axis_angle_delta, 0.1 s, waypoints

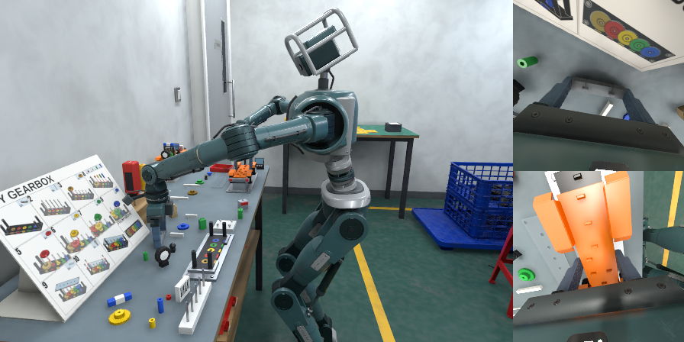R 372 -239 865, 1 0 -100, -100 -1 -1, 58. L 533 385 816, 1 0 -100, 23 -97 0, 91. Base. Camera 109 1283 1298, 13 -95 -27, -99 -13 -1

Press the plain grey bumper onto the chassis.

right position: 0.0 0.0 -1.6; rotation: 0.46 0.57 -0.68 0.8; gripper: 4.8
left position: 0.2 0.0 0.0; rotation: -0.47 0.87 -0.15 0.3; gripper: 8.2
base: 0.0 0.0 0.0
